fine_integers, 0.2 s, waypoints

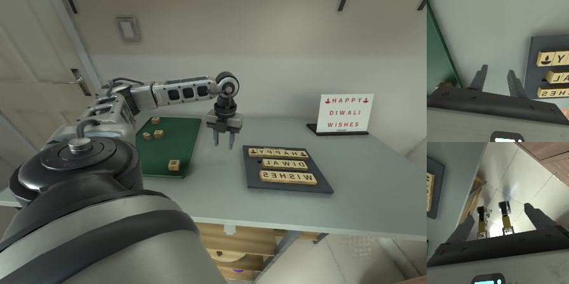R 386 -116 184, 0 0 -100, 0 -100 0, 110. L 376 369 67, 0 0 -100, 51 -86 0, 44. Base. Head 52 37. Camera 93 68 390, 49 63 -61, 79 -62 0
38650,-11560,18407,-31408,47,15,11000,37605,36889,6745,30267,8266,27,4386,0,0,0,9066,6506

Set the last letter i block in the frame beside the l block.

38650,-11567,18409,-31415,47,7,11000,34776,41517,6765,27828,14665,-41,4385,-1,1,-4,9059,6507
